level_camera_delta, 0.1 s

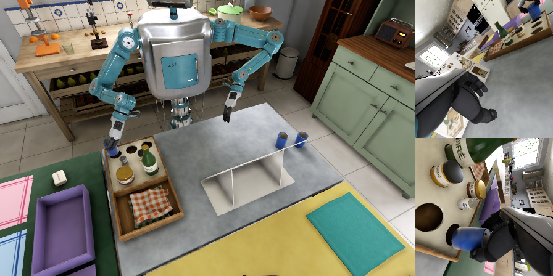R -454 809 718, -57 82 -6, 11 0 -99, 46, tips 15 13 125, 21 74 125, 4 73 125. L 122 786 898, -5 98 -17, 31 17 93, 45, tips 15 -17 124, 21 -77 125, 4 -77 125. Base. Camera 928, 1 73 69, 100 -2 0

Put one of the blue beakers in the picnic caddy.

R504502499500500500485t502530494i499481496m501489496 L500500500500500500499t500500500i500500500m500500500
